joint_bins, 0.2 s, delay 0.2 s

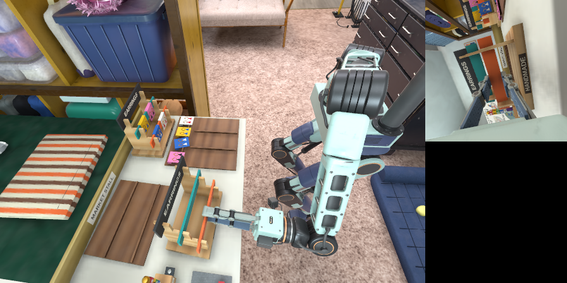R joints -62 66 13 90 -110 95 63, 471 464 75, 99 -11 3, 3 0 -100, 29. Torso joints 273. Base. Camera 406 665 642, 12 -63 -77, -99 -10 -7

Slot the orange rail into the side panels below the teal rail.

128 126 128 129 128 128 128 73 128 128 128 128
